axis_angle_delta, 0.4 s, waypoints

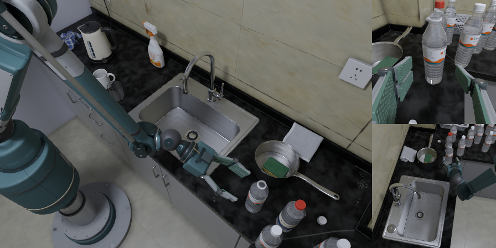R 524 -772 929, 24 -88 -42, -97 -26 0, 99. Camera 152 -939 1850, 40 44 -80, 68 -73 -7

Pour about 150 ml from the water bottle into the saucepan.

position: 0.3 -1.2 -0.6; rotation: 0.58 0.50 -0.64 0.1
